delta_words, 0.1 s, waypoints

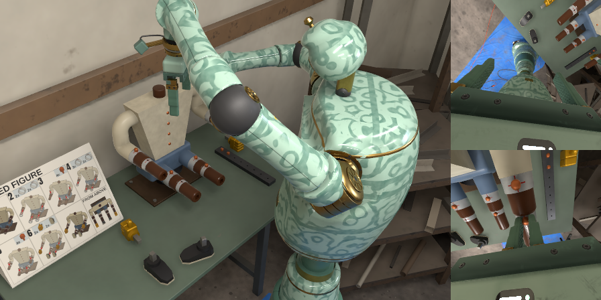R 17 976 1462, 0 100 0, 69 0 73, 12. L -93 612 992, 0 100 0, 17 0 99, 110. Base. Camera 1268, 1 61 79, 100 -2 0

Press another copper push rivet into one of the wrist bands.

R left 2 up 5 tipaway 0 open 10 L left 1 down 1 near 1 tipaway 0 B500500500
